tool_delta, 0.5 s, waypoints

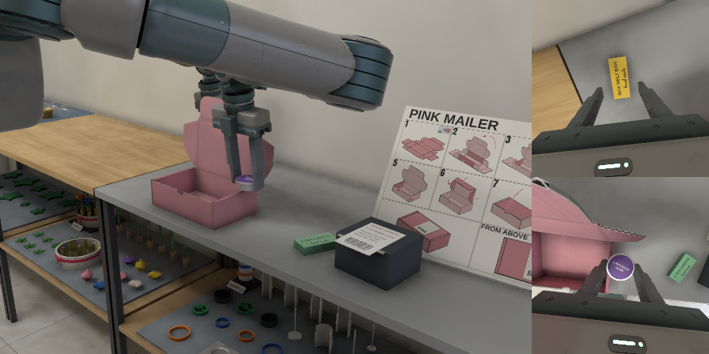R -36 391 1092, 10 99 10, 74 0 -67, 57. L -128 436 1484, 11 99 8, 63 -1 -77, 76. Base. Camera 492, 0 33 94, 100 -1 0

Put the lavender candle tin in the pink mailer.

R499372499500500500497 L500499500 B500500500
